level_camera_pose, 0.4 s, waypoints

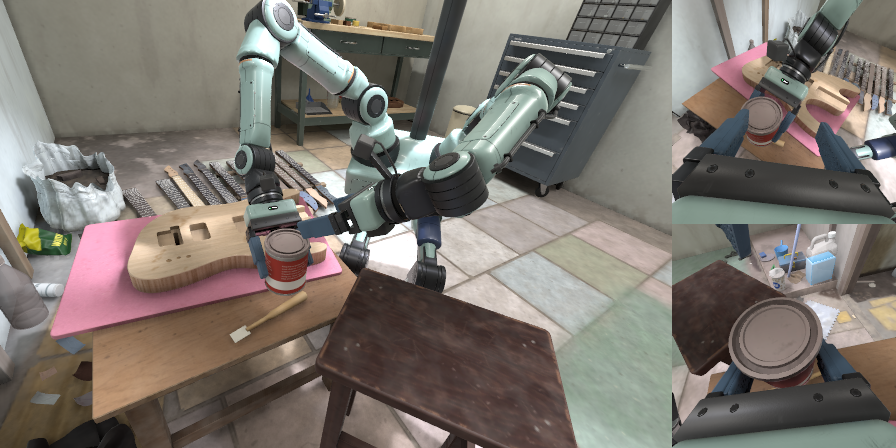R -48 397 449, 39 57 -72, -87 -1 -49, 78. L 15 286 456, -69 57 45, 55 0 84, 94. Camera 546, 6 55 83, 99 -11 0
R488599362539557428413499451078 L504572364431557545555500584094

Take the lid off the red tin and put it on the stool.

R497598368549557434420499440068 L501575366431557545555500584094
